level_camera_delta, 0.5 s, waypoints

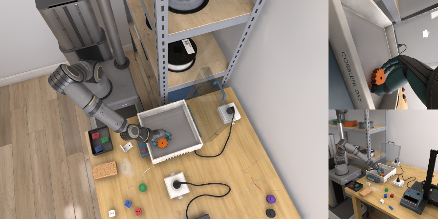R -18 1031 298, 26 91 -32, 83 -4 56, 47, tips 12 6 105, 18 66 106, 3 66 105. Camera 1821, -1 91 41, 100 1 0

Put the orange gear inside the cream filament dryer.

R500498499500500500517t500493500i500511500m500511500
